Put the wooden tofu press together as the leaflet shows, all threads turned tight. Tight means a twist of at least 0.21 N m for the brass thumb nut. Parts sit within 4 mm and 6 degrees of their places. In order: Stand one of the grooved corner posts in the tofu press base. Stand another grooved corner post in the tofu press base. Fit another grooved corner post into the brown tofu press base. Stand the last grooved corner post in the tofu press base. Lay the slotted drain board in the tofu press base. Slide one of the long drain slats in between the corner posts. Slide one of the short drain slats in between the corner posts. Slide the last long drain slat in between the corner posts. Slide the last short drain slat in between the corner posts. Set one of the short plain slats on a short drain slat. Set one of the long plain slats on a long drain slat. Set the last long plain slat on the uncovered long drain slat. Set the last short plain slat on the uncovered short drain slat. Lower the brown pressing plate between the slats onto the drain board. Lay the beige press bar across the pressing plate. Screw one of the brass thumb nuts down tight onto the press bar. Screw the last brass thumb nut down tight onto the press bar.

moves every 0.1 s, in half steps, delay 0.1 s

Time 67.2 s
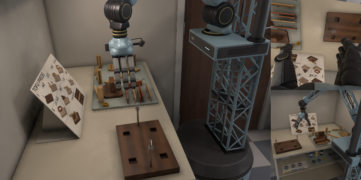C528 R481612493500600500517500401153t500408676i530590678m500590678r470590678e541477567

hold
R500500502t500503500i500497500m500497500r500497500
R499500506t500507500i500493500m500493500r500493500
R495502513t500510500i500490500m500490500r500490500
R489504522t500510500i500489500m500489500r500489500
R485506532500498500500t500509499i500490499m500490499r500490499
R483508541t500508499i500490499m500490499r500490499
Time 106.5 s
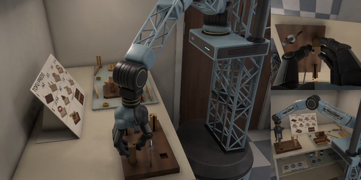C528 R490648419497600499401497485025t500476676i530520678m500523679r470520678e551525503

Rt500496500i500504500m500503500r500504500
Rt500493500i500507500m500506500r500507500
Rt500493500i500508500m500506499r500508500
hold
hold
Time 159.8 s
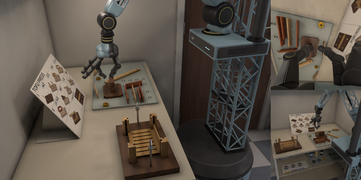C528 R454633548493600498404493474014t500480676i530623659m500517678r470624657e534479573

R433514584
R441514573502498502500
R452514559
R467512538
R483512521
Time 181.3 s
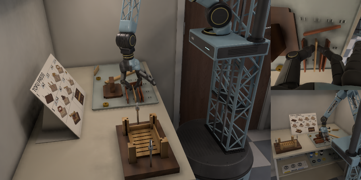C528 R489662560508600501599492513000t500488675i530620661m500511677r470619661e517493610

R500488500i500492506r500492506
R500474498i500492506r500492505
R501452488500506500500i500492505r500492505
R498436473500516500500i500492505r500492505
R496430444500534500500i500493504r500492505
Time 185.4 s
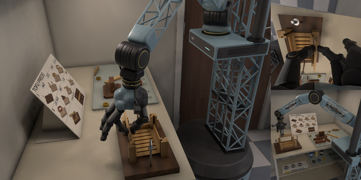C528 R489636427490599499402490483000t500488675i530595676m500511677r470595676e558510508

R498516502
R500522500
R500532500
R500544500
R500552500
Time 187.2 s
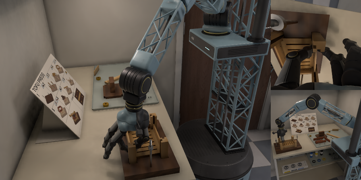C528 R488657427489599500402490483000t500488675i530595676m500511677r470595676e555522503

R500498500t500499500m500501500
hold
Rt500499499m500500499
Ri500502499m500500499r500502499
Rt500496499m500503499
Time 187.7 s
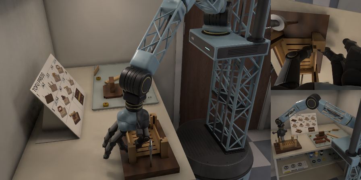C528 R488656427489599500402490483005t500485675i530595676m500514678r470595676e555522503

Rt500496500m500504500
Rt500496500m500503500
R500496502i500512494r500513493
R500488502i500519489r500519489
R500476502t500499501r500522486
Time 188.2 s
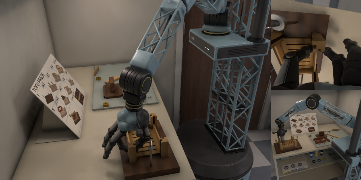C528 R488656427489599500402490483013t500481675i530602672m500517677r470602673e555521503

R497454512i500514490r500516489
R492440529500502500500i500510493r500511492
R482436555i500508494r500506495
R474444580500504500500i500506496m500501501
R469456596500506498500r500502498
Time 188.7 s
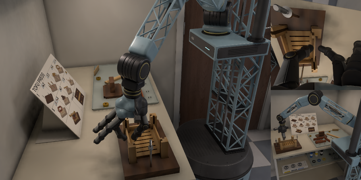C528 R486643436489599499402489484014t500480676i530622659m500517677r470623659e555507511

R468468602500506498500
R466478603
R467484603500504498500i500502498r500503497
R467488605500506498500
R467492605502506500500
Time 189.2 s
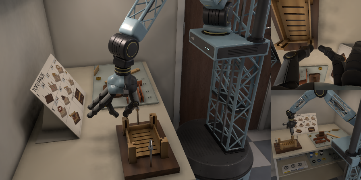C528 R477636463490599499401490488015t500480676i530623659m500518678r470622659e551494526

R467494605502506500500
R467498605
R465500607500504498500
R465504607500506498500
R467504605500506498500
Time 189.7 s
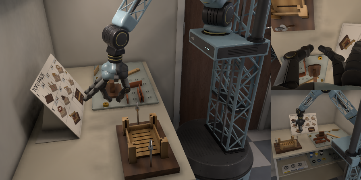C528 R468635491490600500401490493015t500480676i530623659m500518678r470622659e545487540

R467506605500504500500
R467506605500504500500
R467506605500506500500
R467508605
R467510605502504498500
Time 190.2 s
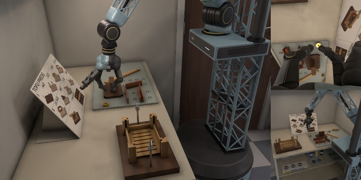C528 R460637519490600500400490498015t500480676i530623659m500518678r470622659e539484554

R467508605502506498500
R467508605500506500500
R467508605500504500500
R467510605500504500500
R467510605500504500500
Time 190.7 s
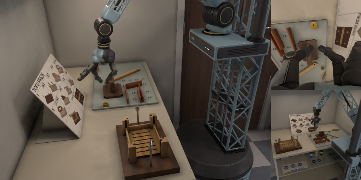C528 R451639547491600501400491502015t500480676i530623659m500518678r470622659e531484568

R467510605500504500500
R465508605500506500500e475510548
R465510605
R467510605500504500500
R467508605500504500500
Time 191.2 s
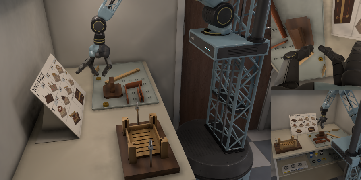C528 R442642575492600501401492506015t500480676i530623659m500518678r470622659e524487583

R467508605500506500500
R467510603
R467510605500504500500
R467510605500504500500
R467512603500506500500
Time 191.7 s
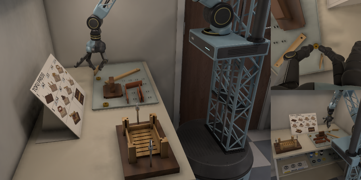C528 R433645603492600500401492510015t500480676i530623659m500518678r470622659e517493599

R468514602
R472516592502504500500
R477516577
R486516548
R491512525500502502500
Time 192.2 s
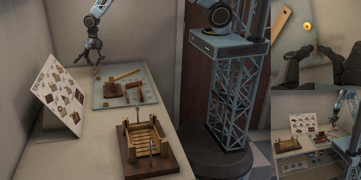C528 R426649627493600501401493513015t500480676i530623659m500518678r470622659e512500611

R496508509
R499504504
hold
hold
R500500500
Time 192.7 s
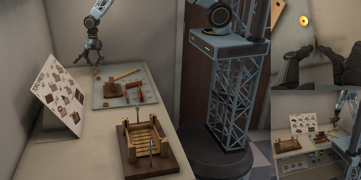C528 R425651629492600501401492514015t500480676i530623659m500518678r470622659e512501612

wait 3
R502510500
R504520501
R504536501
R502542500
R500540500
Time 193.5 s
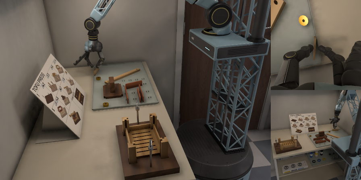C528 R426656629492600501401492514015t500480676i530623659m500518678r470622659e509505612

R500528500
hold
R500504500
hold
hold
R500500500t500502500i500502498m500497500r500502498
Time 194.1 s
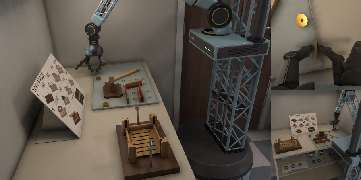C528 R425661629492600501401492514015t500480676i530623659m500518678r470622659e508507612

R500502500t500505500m500494500
Rt500505500
Rt500505500m500494500r500503497
Rt500505500m500494500
Rt500501500m500498499
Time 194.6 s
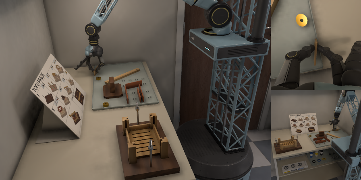C528 R425661629492600501401492514004t500485676i530622659m500513679r470621660e508507612

Rt500507497i500501499m500488494r500502499
Rt500514493i500497502m500478488r500498502
Rt500519490i500493505m500471484r500494505
Rt500518491i500492506m500473485r500492506
R500498500i500495504m500472485r500492506
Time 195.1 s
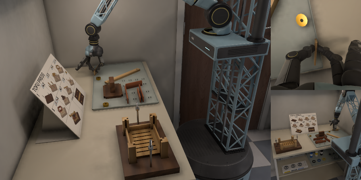C528 R425661629492600501401492514001t500487675i530611668m500511678r470617664e508507612

R500488500i500498501r500493505
R502476498r500492505
R504462489500502500500i500499500r500492505
R508452473500504500500i500495503r500493504
R512450443500510498500i500493504r500493504
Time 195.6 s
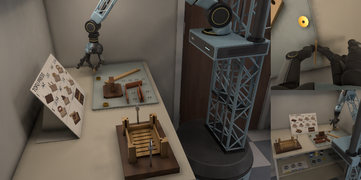C528 R426654627492600501402492515001t500487675i530608670m500511678r470605671e511502610

R520456416500514498500
R523464401500516500500i500495503r500495503
R526470397500518500500i500496502r500496502
R527476395500518498500
R525478393500518498500
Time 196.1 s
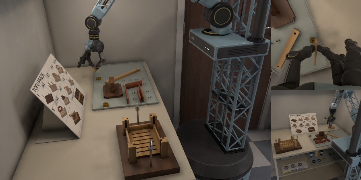C528 R432645602492600502405492530000t500487675i530599675m500511678r470598675e518493592

R525480393500518500500i500498501r500499500
R525480395500518500500
R527482393500518498500i500498501m500472486r500498500
R527484393500518498500r500497501
R527482393500518500500
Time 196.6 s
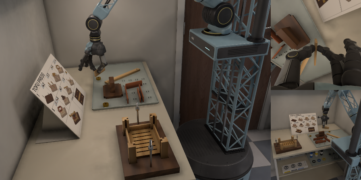C528 R439640573493600504411492546001t500487675i530597676m500511678r470595676e526489572

R527484395500518500500
R527486393500518500500
R527488393500518500500
R527486393500518500500
R527486395500520498500
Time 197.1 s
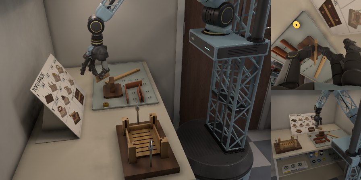C528 R446636545494600505421492560000t500487675i530597676m500511678r470594676e535488554

R527488393500520500500
R529490394500518500500
R529490394498518500500
R529490396498518500500
R529492396500518500500
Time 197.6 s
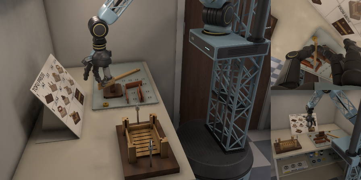C528 R454633517495600506433492574000t500487675i530597676m500511678r470594676e543490538

R531492394500518500500
R533492395500518500500
R533492397500518500500
R535494395500518500500
R535494395498518500500
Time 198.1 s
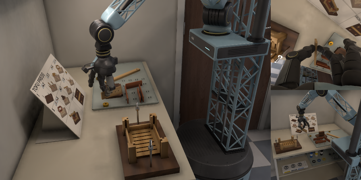C528 R462631489496600507447492584000t500487675i530597676m500511678r470594676e552496523

R536496397498518500500
R540496400500518500500
R544498399500516500500
R546498399500516500500e535534450
R548498402498516500500
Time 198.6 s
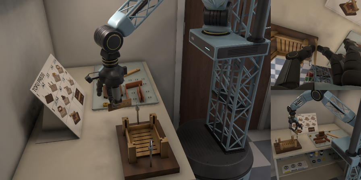C528 R473630461497600508461492592000t500487675i530597676m500511678r470594676e560504511

R550500402498516500500
R553504405500516500500
R555504406500514500500
R557506406498514500500
R556506412498514500500
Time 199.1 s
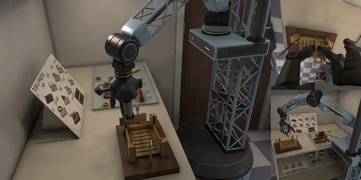C528 R488631435498600508475492596000t500487675i530597676m500511678r470594676e568514500

R551510423500512500500
R545512434500510500500
R530512455
R515510477498502500500
R506504491
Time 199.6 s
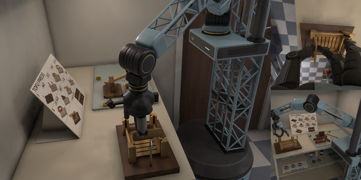C528 R498634420499600508482491598000t500487675i530597676m500511678r470594676e572523494

R502504498
hold
hold
R500498502500502500500
hold
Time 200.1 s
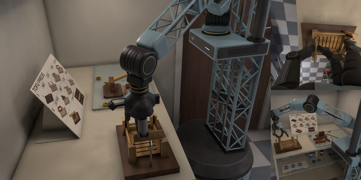C528 R498634420499600508483492598000t500487675i530597676m500511678r470594676e572523494

R500500500
hold
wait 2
Ri500511494r500512494
hold
Ri500511493r500511494
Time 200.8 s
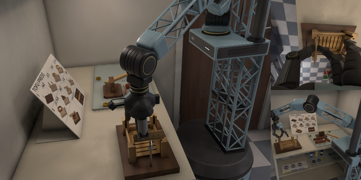C528 R498634420499600508483492598000t500487675i530602673m500511678r470599674e572523494

Ri500511493r500511493
Ri500511492r500511493
Ri500511492r500511493
Ri500508493r500510492
Ri500509492r500510492
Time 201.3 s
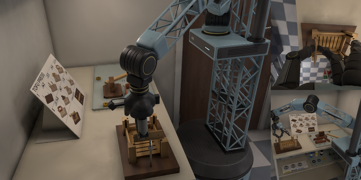C528 R498634420499600508483492598000t500487675i530618662m500511678r470617664e572523494

hold
hold
R500504500502500500500
R498510500504500501500
R498514500
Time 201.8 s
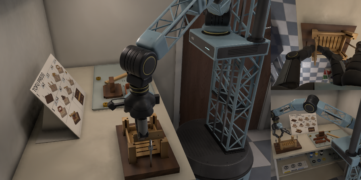C528 R498635420499600509483491598000t500487675i530625656m500511678r470625657e572524493

R498514500
R500516500
R500522500
R500534500
R500544502
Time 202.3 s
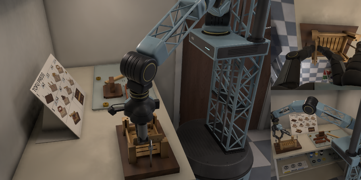C528 R498640420499600510483490598000t500487675i530625656m500511678r470625657e571528492

R500548500
R500550500
R500548500
R500540502
R502528502
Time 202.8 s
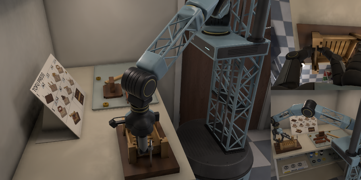C528 R497653420499599510483490598000t500487675i530625656m500511678r470625657e569535490

R502516500
R500506500
R500502500
hold
hold
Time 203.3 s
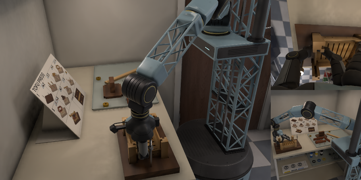C528 R498656420499600510483490598001t500487675i530625656m500511678r470625657e569536489

Rt500509496m500485494r500501499
R500498502t500499500m500499500r500501500
Rm500501500r500499500
Rr500499500
Rt500500499m500500499r500500501
Rt500499500m500500499r500498502
Rt500495500m500504500
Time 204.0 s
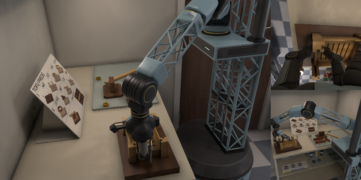C528 R498656420499600510483490598005t500485675i530625656m500513678r470624657e569536489

Rt500495500m500504500r500499501
Rm500504500
R500498500t500498500i500500501r500502498
R500488500
R500474500
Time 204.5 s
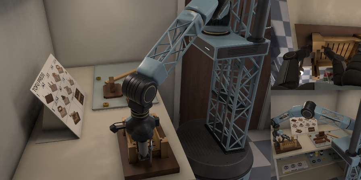C528 R498656420499600510483490598014t500480675i530626656m500518678r470623658e569536490

R499448504i500499501
R498428510
R491410521
R486404538500502498500
R476416562e508430530
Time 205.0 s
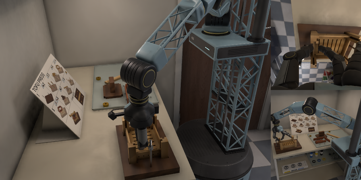C528 R496639423498600509484491598015t500480675i530625657m500518678r470624657e571522494

R470438582502502500500e507430534
R469464596502502500500e500434537
R469480604e495438540
R472494611500502500500e495444540
R480500612500500500500
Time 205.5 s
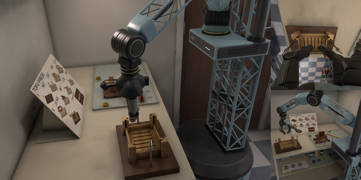C528 R489627446499600509485491598015t500480675i530625657m500518678r470624657e571504505

R486504612
R490506610502496500500
R492510613502494500500
R494512611500494500500
R496514612500494500500
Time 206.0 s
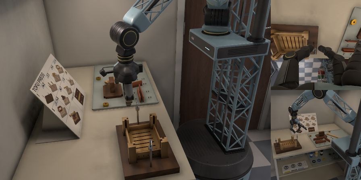C528 R486629476498600509482491598015t500480675i530625657m500518678r470624657e569491516

R498516612502494500500
R498516612502494500500
R497514610500494498500
R496516612500494498500
R498516612500492500500
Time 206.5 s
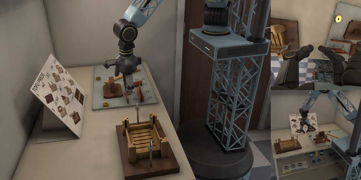C528 R485633506498600508476492597015t500480675i530625657m500518678r470624657e564483529

R501518611500492500500
R499516610500494500500
R496518612502494500500
R499518610502494500500
R501520611500494500500
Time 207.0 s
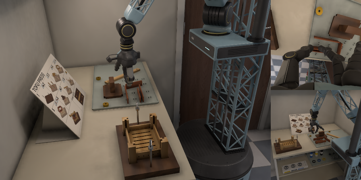C528 R485638536497600508470492595015t500480675i530625657m500518678r470624657e557478542

R499520610500494500500
R496522612500492500500
R498524606500492500500
R500530594
R500532576502496500500
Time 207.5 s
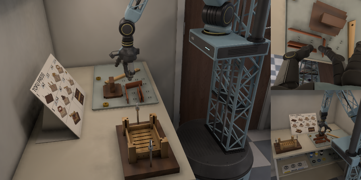C528 R484644564497600507464493593015t500480675i530625657m500518678r470624657e546477557

R500528547
R500520520
R501512506500500500500
R500506502
hold
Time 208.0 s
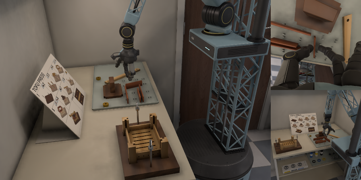C528 R484650573497600507462492592015t500480675i530625657m500518678r470624657e541479561

R500502500
hold
hold
hold
R502508498
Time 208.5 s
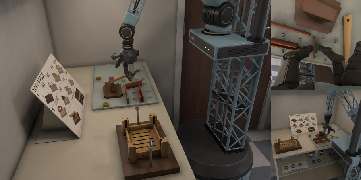C528 R484650573497600507462492592015t500480675i530625657m500518678r470624657e541479560

R504522499
R502536498
R502544498
R502540500
R500528502
